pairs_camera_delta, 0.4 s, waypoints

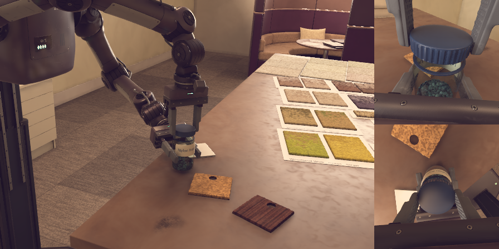R -8 10 1068, -5 93 37, -90 12 -43, 59. L -3 85 1080, 48 57 -67, -86 15 -49, 62. Camera 520, 5 -93 -37

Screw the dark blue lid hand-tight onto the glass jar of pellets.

R: position x=-2 y=+1 z=+0 grip=-10 | L: position x=+0 y=+0 z=+0 grip=-10
